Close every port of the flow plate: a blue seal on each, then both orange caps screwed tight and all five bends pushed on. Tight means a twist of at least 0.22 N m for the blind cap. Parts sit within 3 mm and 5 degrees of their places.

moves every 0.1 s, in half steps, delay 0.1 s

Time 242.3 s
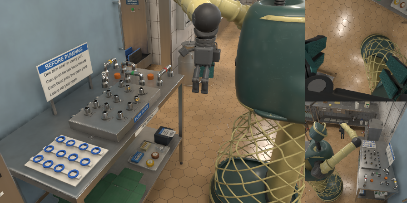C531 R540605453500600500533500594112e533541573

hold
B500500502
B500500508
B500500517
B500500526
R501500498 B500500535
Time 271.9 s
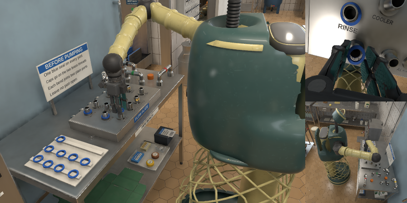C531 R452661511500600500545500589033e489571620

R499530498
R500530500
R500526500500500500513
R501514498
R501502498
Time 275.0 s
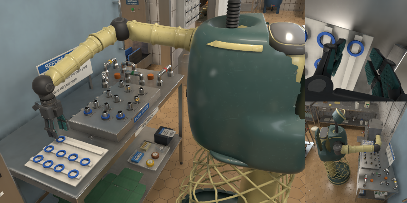C531 R383672484501600500545500589053e456586575

hold
hold
hold
R500504500
R500510500
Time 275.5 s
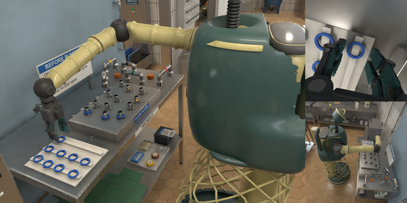C531 R383673484500600500545500589053e456586575

R502520501
R500526500
R500524500
R500518500
R502510501
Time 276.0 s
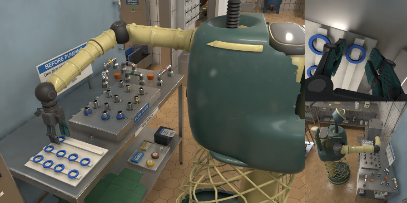C531 R383679484500600500545500589053e455589575

hold
R500500500
R501500498500500500482
hold
R500500500
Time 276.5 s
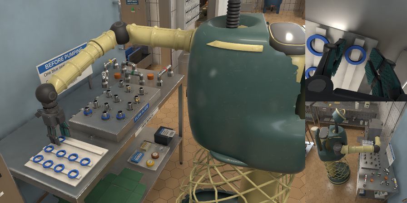C531 R384679484500600500545500589048e455589575

hold
hold
hold
hold
R500486500
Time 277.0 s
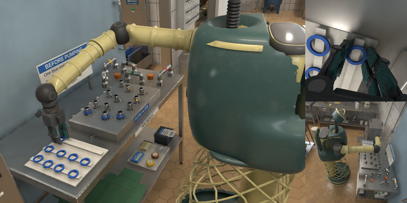C531 R383679484500600500545500589037e455590575

R500466500
R501438498
R502416501
R510406509
R521412521
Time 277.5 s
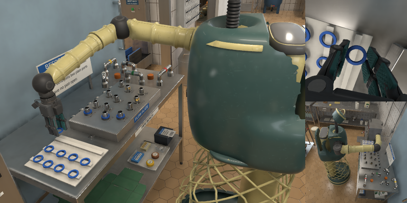C531 R384665484500600500545500589038e456583576

R541440544
R559470561
R569490570
R572498574
R573500572e551498582
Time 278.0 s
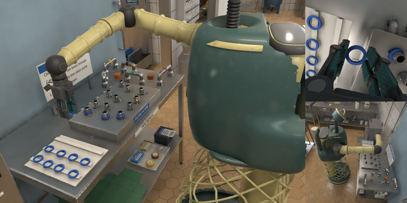C531 R398654498499600500545501589038e466573592

R572500574
R572502575
R572502575
R574502574
R571502571
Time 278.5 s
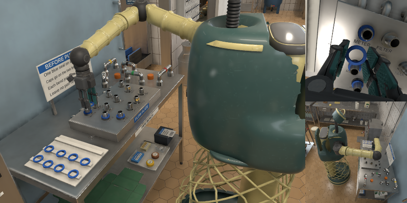C531 R418654518499600500545501589038e482571613

R566512565e563510562
R558524559e555518554
R537534538
R514532515
R504520501
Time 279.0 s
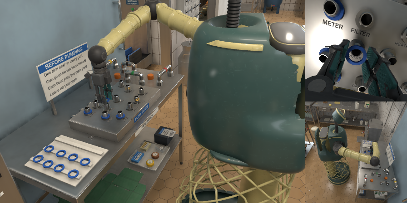C531 R432660532500600499545501589038e497574629

hold
hold
R500500500
R498502499
R499506498
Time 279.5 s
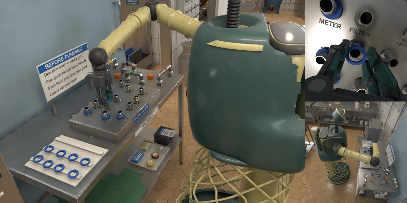C531 R432661532500600500545500589038e497575629

R499512498
R501522498
R501530498
R501528498
R500522500500500500510
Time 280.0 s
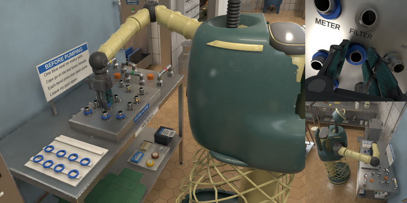C531 R432667531500600500545500589038e496577628

hold
hold
hold
hold
hold
R500486500
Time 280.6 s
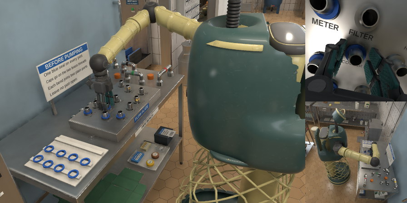C531 R432668531500600500545500589048e496578628

R499466498
R495440482e498476493
R490428464500500500505
R479448436
R470474410
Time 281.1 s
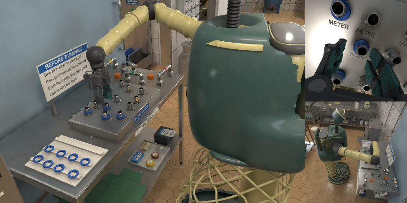C531 R430655526500600500545500589054e495573626

R467494399
R470498397e430498421
R470500397e432506419
R470500397
R468500397
